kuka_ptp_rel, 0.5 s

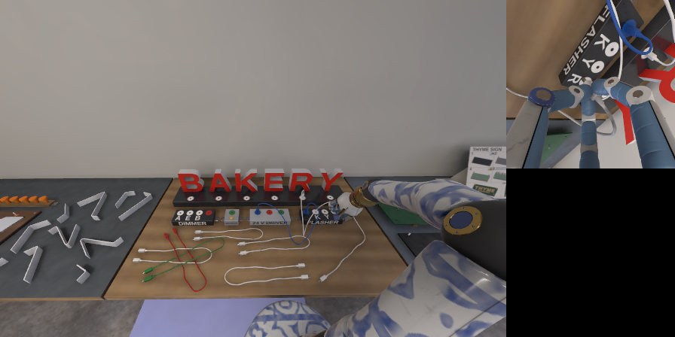R joints 72 25 46 111 -4 29 -35, 517 -227 139, 46 3 -89, 88 10 46, 3, tips 0 -6 142, 11 3 145, -11 3 145. Torso joints 521. Base. Camera 27 150 714, 82 -2 -58, -2 -100 0

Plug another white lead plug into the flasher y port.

PTP_REL {A1 -2.62, A2 16.50, A3 0.95, A4 -7.33, A5 -2.52, A6 -6.34, A7 -12.29}
GRIP(0.0)
SET_middle({middle_x 0.0, middle_y 0.0, middle_z -1.0})
